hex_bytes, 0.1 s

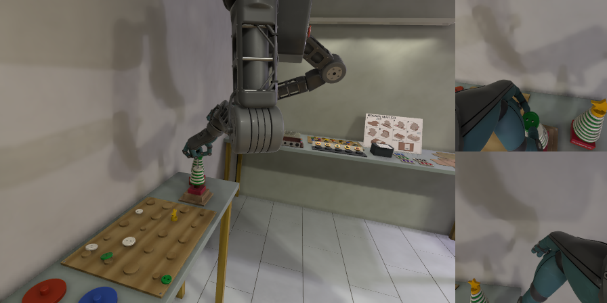R -29 214 1154, -44 79 -42, -86 -24 45, 96, tips 15 -12 123, 21 106 124, 4 106 125, -13 107 122. L -94 312 888, 1 93 38, 95 -13 29, 18, tips 17 -24 107, 17 -69 108, 6 -45 63, -10 -43 56. Base. Camera 479, 2 30 95, 100 -7 0

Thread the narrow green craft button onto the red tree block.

8008008008008008000008008008008008008008008008008008008007FA801815800800800F82800800800800800800800800800800800800800800800
